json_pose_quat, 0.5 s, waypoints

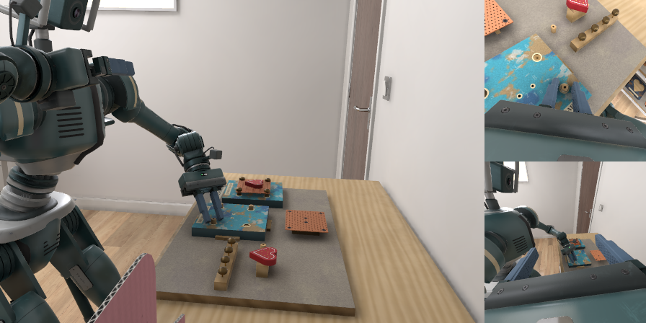R 322 -258 416, 3 100 -7, 97 -1 24, 110. L 406 93 59, 47 -46 -76, -70 -71 0, 26. Base. Camera 707 -846 458, -23 94 -25, 97 24 2
{"right": {"position": [0.322, -0.258, 0.416], "rotation": [0.412, -0.457, -0.572, -0.543], "gripper": 0.110}, "left": {"position": [0.406, 0.093, 0.059], "rotation": [0.132, 0.868, -0.355, 0.322], "gripper": 0.026}, "base": [0.000, 0.000, 0.000]}

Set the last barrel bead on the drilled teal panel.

{"left": {"position": [0.424, 0.086, 0.092], "rotation": [0.122, 0.881, -0.331, 0.315]}}
